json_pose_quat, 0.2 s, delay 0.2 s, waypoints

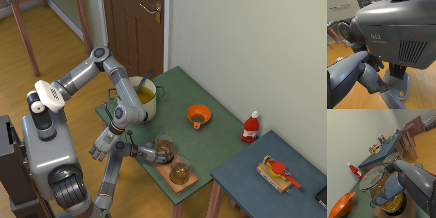R 537 38 125, 88 34 -34, 37 -93 1, 85, tips 16 -4 124, 28 98 125, 6 98 126, -17 95 122. L 228 -23 355, -15 39 -91, 77 62 14, 46, tips 17 -15 124, 26 -78 125, 6 -78 125, -15 -79 121. Base. Camera 121 -970 1644, 25 61 -75, 93 -37 1
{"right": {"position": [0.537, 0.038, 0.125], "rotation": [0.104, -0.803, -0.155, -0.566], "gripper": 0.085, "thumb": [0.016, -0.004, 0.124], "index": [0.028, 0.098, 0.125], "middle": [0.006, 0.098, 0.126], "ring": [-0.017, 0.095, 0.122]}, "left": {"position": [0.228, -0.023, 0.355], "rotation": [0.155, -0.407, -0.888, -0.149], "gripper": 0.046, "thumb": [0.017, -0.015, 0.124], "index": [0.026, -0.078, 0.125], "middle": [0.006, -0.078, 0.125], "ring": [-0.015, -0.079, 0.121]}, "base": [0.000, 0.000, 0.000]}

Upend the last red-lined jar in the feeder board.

{"right": {"position": [0.536, 0.039, 0.127], "rotation": [0.105, -0.803, -0.158, -0.566], "gripper": 0.070, "thumb": [0.021, 0.039, 0.124], "index": [0.026, 0.072, 0.127], "middle": [0.005, 0.086, 0.125], "ring": [-0.019, 0.088, 0.123]}, "left": {"position": [0.227, -0.022, 0.356], "gripper": 0.047, "ring": [-0.016, -0.080, 0.121]}, "base": [0.000, 0.000, 0.001]}
